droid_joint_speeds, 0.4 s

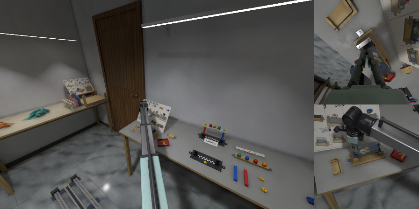R joints 48 96 229 229 0 -96 166, 663 -676 108, 0 0 -100, -56 -83 0, 5. Torso joints 506. Camera 5 92 771, 49 -77 -40, -84 -54 0

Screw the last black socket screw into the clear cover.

[0.00, 0.00, 0.000, 0.000, 0.00, 0.00, -1.00, 0.79, 0.000]
